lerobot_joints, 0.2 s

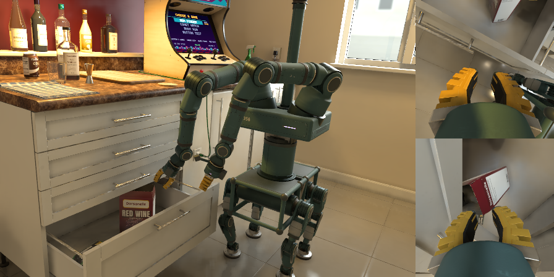R joints 9 90 -34 96 20 -31 -51, 450 -410 275, 29 -44 -85, -37 76 -53, 28. L joints -27 89 -6 91 138 8 -4, 450 -150 343, 9 -37 -93, -95 -30 3, 26. Torso joints 12. Camera 1549 598 936, -79 -54 -28, -58 81 6
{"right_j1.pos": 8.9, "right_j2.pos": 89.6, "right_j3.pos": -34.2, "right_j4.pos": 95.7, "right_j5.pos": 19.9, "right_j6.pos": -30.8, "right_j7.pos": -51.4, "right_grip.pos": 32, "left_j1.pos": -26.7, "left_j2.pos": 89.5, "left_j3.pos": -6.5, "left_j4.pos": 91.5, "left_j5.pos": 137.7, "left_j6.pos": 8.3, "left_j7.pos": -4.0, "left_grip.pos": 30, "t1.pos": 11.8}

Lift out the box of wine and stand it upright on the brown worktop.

{"right_j1.pos": 8.7, "right_j2.pos": 89.9, "right_j3.pos": -34.5, "right_j4.pos": 95.4, "right_j5.pos": 20.2, "right_j6.pos": -30.7, "right_j7.pos": -51.5, "right_grip.pos": 29, "left_j1.pos": -26.7, "left_j2.pos": 89.5, "left_j3.pos": -6.4, "left_j4.pos": 91.4, "left_j5.pos": 137.6, "left_j6.pos": 8.1, "left_j7.pos": -4.0, "left_grip.pos": 28, "t1.pos": 11.8}
